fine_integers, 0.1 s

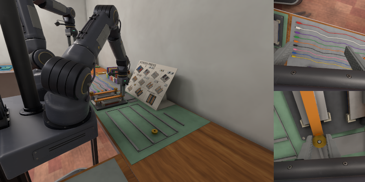R 477 60 66, 0 1 -100, 33 94 0, 27. L 321 482 364, 0 0 -100, 0 100 0, 110. Base. Camera -60 -624 408, 66 66 -35, 72 -69 4
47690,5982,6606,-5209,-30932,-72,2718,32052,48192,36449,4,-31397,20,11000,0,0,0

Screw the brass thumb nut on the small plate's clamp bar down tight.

47768,5922,6639,-8822,-30099,-62,2043,32068,48164,36454,2,-31407,5,11000,3,0,-1
